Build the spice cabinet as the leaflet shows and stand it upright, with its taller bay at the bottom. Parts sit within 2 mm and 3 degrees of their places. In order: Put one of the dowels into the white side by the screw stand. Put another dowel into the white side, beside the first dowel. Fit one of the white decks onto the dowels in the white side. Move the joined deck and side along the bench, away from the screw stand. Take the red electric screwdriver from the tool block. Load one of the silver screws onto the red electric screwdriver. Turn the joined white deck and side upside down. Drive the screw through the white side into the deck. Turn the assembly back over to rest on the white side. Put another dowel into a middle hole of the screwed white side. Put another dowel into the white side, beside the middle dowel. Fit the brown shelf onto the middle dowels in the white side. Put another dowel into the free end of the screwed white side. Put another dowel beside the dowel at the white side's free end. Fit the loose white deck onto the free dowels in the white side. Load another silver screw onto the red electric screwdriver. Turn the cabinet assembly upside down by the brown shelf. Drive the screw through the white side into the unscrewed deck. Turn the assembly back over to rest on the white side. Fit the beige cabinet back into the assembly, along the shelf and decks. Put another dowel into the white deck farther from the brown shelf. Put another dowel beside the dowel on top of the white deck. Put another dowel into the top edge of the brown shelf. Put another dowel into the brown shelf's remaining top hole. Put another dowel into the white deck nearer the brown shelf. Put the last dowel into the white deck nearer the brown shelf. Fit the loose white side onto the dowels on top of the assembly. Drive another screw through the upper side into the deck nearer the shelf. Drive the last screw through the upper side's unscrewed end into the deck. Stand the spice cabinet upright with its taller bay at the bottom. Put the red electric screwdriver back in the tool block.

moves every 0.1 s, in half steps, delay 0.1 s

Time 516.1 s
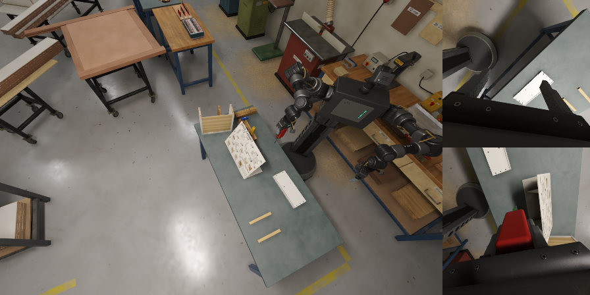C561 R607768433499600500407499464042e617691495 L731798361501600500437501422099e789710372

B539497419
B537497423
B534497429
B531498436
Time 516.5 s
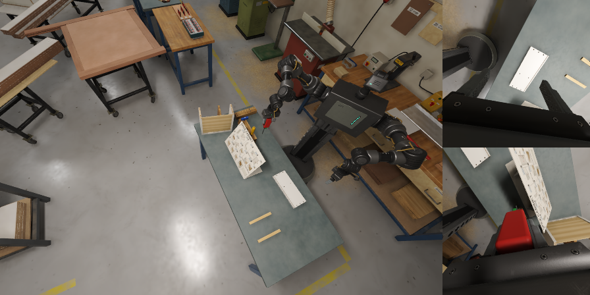C561 R587768456499600500401499487042e611691514 L692798358501600500421501438099e751710355

B528498445
R506494500 L506498500 B523499454
R507494499 B518499463
B512499474
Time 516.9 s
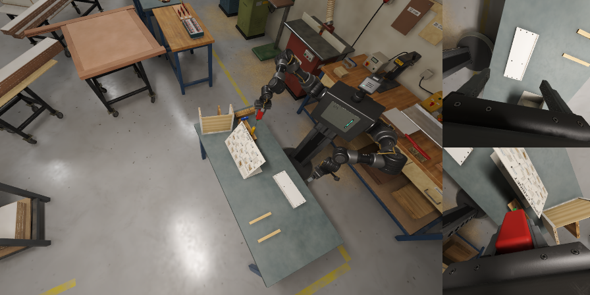C561 R577768471499600500400499500042e610691525 L668798360501600500414501449099e726710349

R507494498 B507499484
R504496498 L507498498
L507498498
R504496498
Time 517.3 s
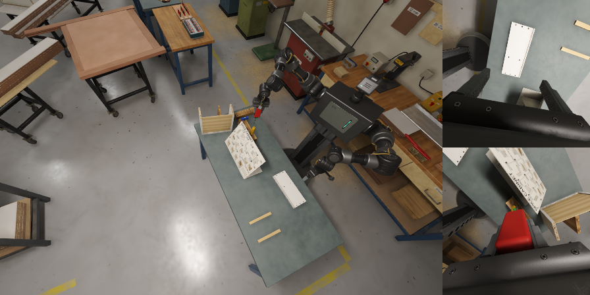C561 R577768474499600500400499503042e609691527 L665798360501600500413501452099e722710348

hold
hold
hold
hold
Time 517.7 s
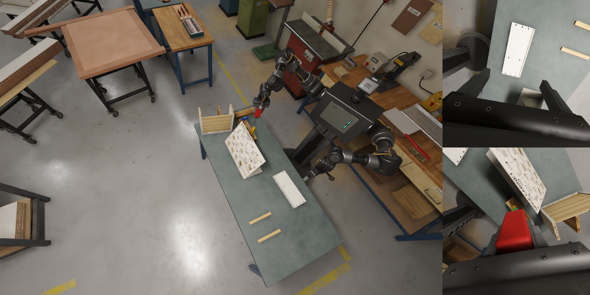C561 R576768474499600500400499503042e610691527 L664798360501600500412501452099e722710348

hold
hold
hold
hold
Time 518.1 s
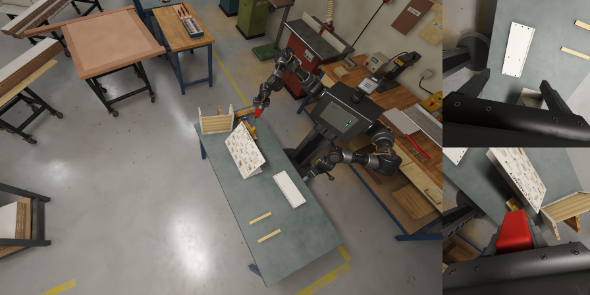C561 R577768474499600500400499503042e610691527 L664798360501600500412501452099e722710348

L499506483514502505500 B500500500
L499520467528504511500
L505556451532504512500
L511594448526504512500
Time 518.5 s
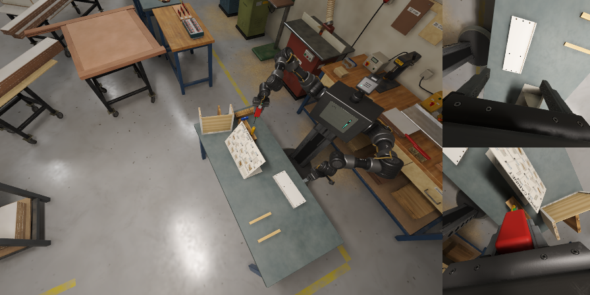C561 R576768475499600500400499503042e610691527 L664802356496599514411503454099e727717341

L514618451521502510500
L514622459515500510500
L516622466511498509500e518586476
L519620469506498508500e517576480
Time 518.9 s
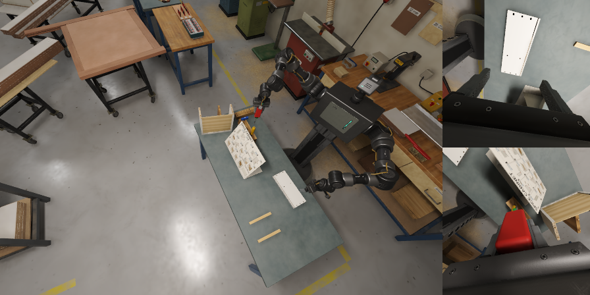C561 R576768474499600500400499503042e610691527 L667826347490596526411503455099e732735334

L522622469503498505500e509578489
L525624469502498504500
L525630471
L521624473500498503500
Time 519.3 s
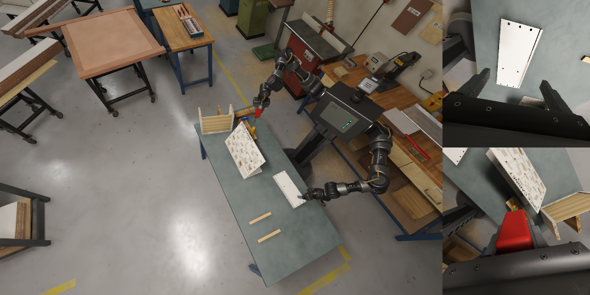C561 R577768474499600500400499503042e610691527 L671851341487595528411501454099e733751333

L521624479
L520618480
L516600485499500502500
L512578489
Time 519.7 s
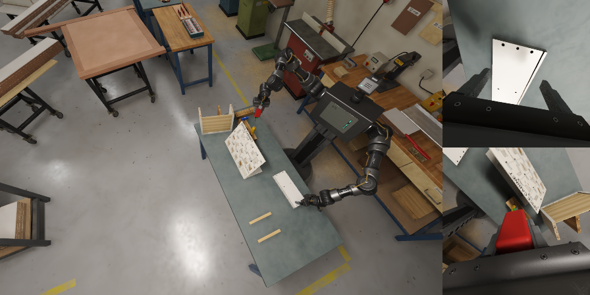C561 R577768474499600500400499503042e610691527 L675874336487595528411501454099e731768336

L505556494
L504544498
L500524500
hold
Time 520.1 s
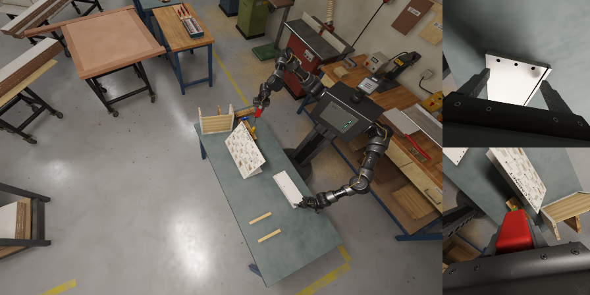C561 R577768474499600500400499503042e610691527 L676883336486595528411500454099e729776340

hold
hold
L500504500
L500514500
L499522502
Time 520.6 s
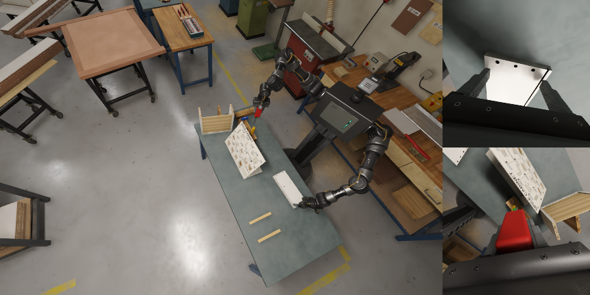C561 R577768474499600500400499503042e610691527 L676884336486595528411500454099e729776340

L499524502499500502500
L499520502
L502520501
hold
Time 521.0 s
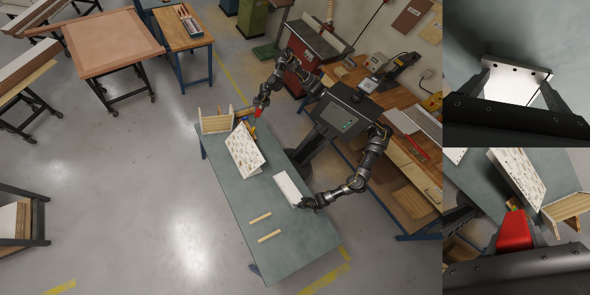C561 R577767475499600500400499503042e609691527 L675887336486595527411500453099e727779342

hold
hold
L502522501
L502522507500504500500
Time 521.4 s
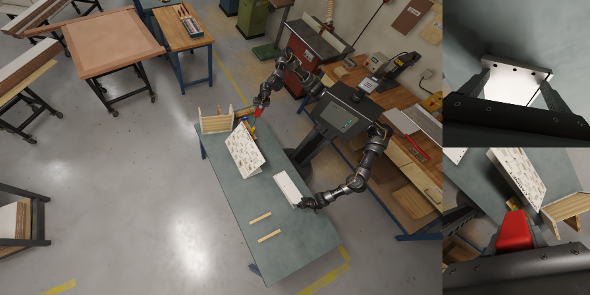C561 R577768475499600500400499503042e609691527 L675887336486595527411500453099e727779342

L503520518500510500500
L503520530500516500500
L504520541502522501500
L505522546502526501500
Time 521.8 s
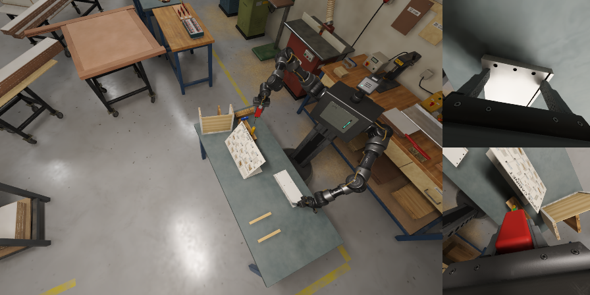C561 R577768474499600500400499503042e609691527 L675887339488595528408500461099e726778342

L505520552502528501500
L505520555502528501500
L506520553502528501500
L505522552502528501500
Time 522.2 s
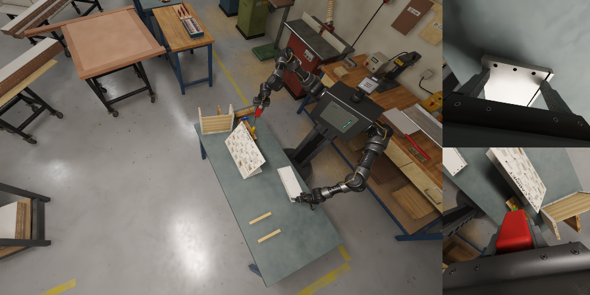C561 R577768475499600500400499503042e609691527 L675887348493595529402500479099e724776343

L506522551503528500500
L506520553503528500500
L508520555503528500500
L508520552503528500500
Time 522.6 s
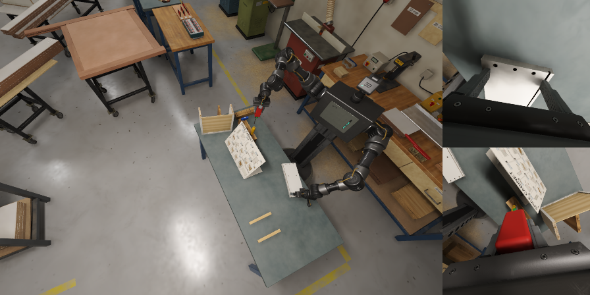C561 R577767475499600500400499503042e609691527 L676887357500595530400500499099e720775345

L508520549503526500500
L507520538503520500500
L506520527
hold
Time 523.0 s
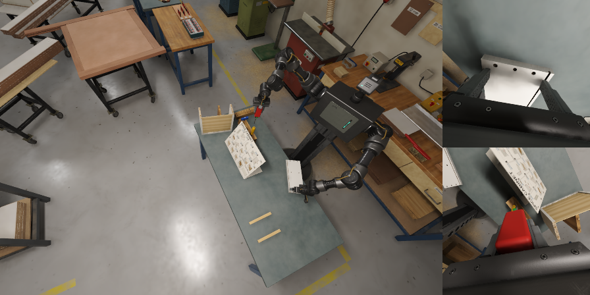C561 R577767475499600500400499503042e610691527 L676887362503595530401500510099e718774346

L505520510503502500500
hold
L505516510
L505488510e511496491
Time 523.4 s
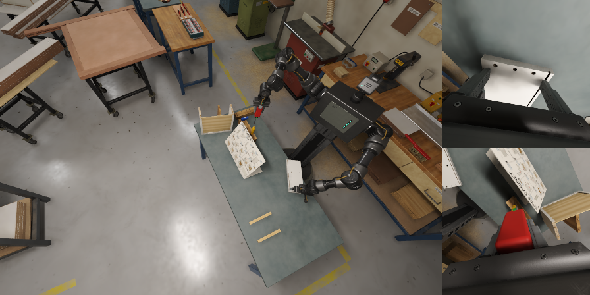C561 R577767475499600500400499503042e610691527 L676887362503596530401500510099e718774346

L506454511504500498500e520476477
L507420514511490499500
L514402523520480496500
L524404537531468492500
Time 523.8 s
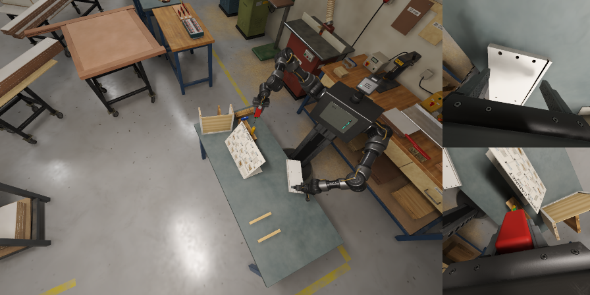C561 R576768474499600500400499503042e610691527 L678872366502592538400501502099e724767340

L524406545539462489496
L525422548545458488500
L522438548545458488492
L525460548545456488500
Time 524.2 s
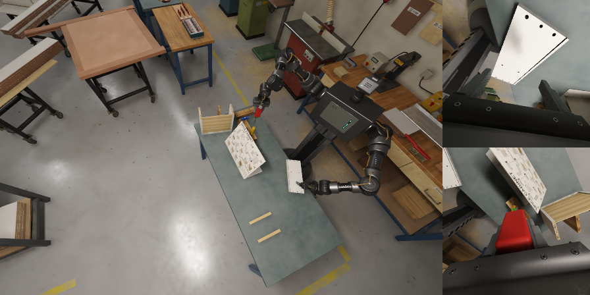C561 R577768474499600500400499503042e610691527 L682858374495581559403510479091e738766333

L525476548545456488494
L525488548543458490500
L523490547543458490495
L522492545543458490500e584554501
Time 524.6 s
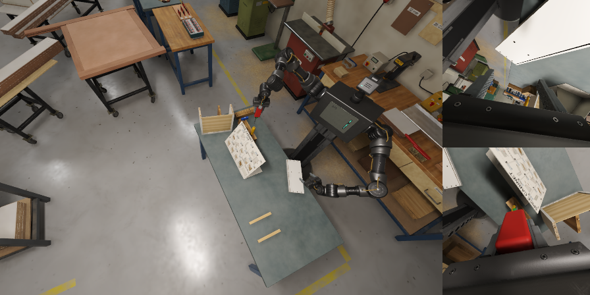C561 R577768474499600500400499503042e610691527 L687854385478559578416529455080e755776331

L520492544542458489494
L520492544542458489500
L520492541543456490495
L521492540543456490500
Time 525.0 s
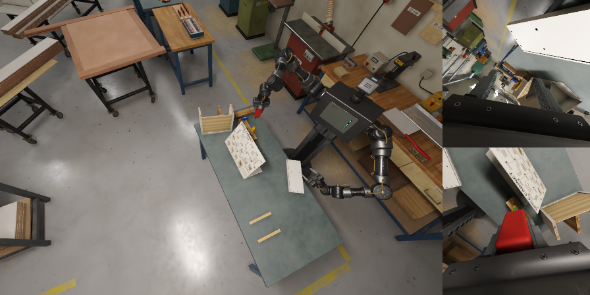C561 R576768474499600500400499503042e610691527 L690853392461540583432548445069e772787333

L521492537542458491494
L521492537540458490500
L519494536540458490495
L519494536542456489500
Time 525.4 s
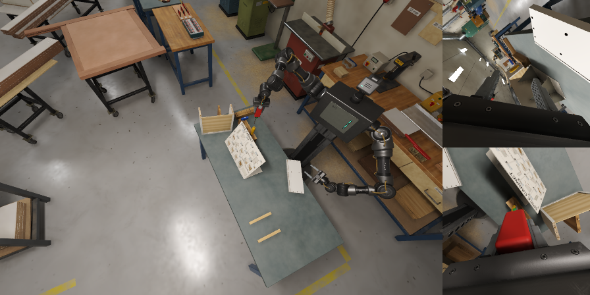C561 R577768474499600500400499503042e610691527 L694851399440521577452568444058e789796340

L521494534543456490495
L521494534543456490500
L522496533542458491496e562538554
L522504533540458490500e555538559
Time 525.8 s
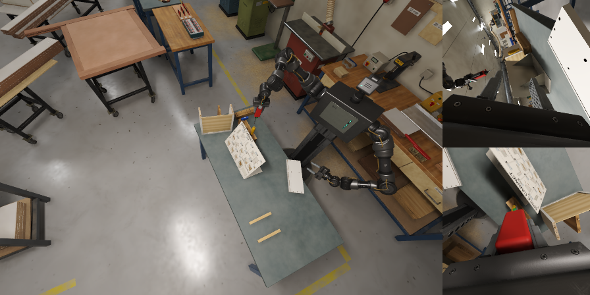C561 R577768474499600500400499503042e610691527 L698850406420506560473585456049e803804350

L522518533542458489497e550546567
L522548533542458489500e541562586
L522578530540458490500e530572603
L522604527536462492500e515576614
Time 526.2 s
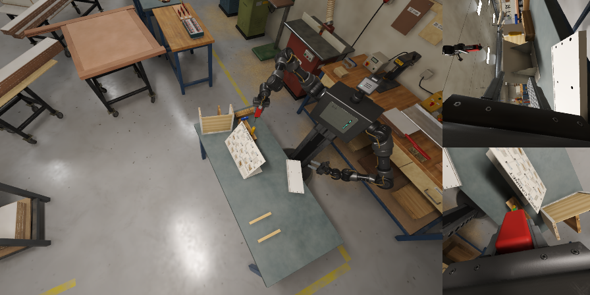C561 R577768474499600500400499503042e610691527 L702859412407499536490597476046e811815366

L520618526531466492500e501574620
L517620523528470492500e491568620
L514610520525474493500
L511588515518480495500
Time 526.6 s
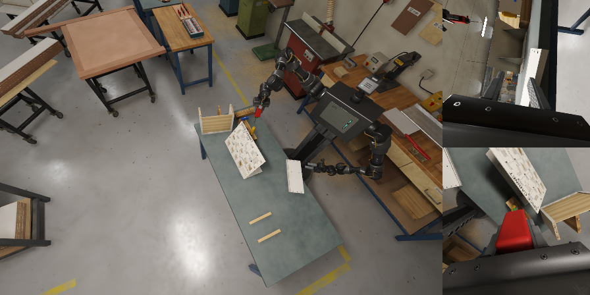C561 R577768474499600500400499503042e610691527 L706881416401499516498600496046e810829389

L508562509512486495500
L505532504
L502512501
hold
